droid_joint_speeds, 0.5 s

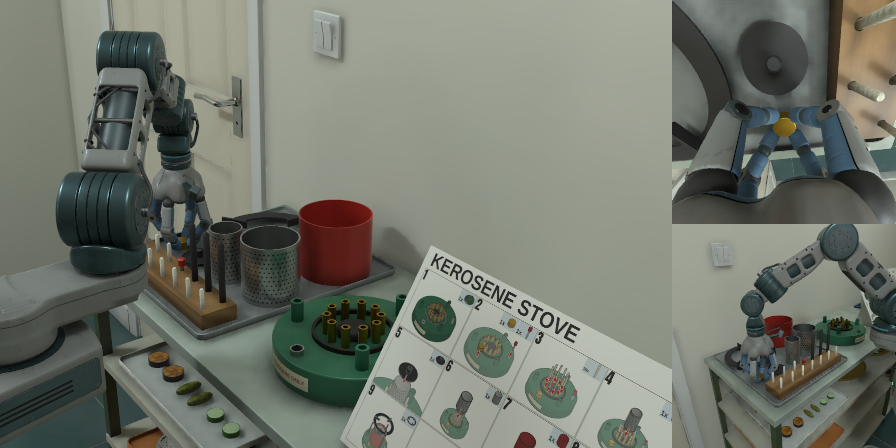R joints 9 -46 40 91 0 49 -78, 573 235 25, 0 0 -100, -42 91 0, 26, tips 0 -22 157, 23 0 157, 0 23 157, -23 0 157. Torso joints 577. Camera -439 -1031 752, 70 59 -40, 65 -76 2

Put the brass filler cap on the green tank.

[0.00, 0.01, -0.22, 0.00, 0.00, 0.22, -0.01, 0.93, 0.000, 0.000, 0.000, 0.000, 0.000, 0.000, 0.000, 0.000, 0.000, 0.000, 0.000, 0.000, 0.000]
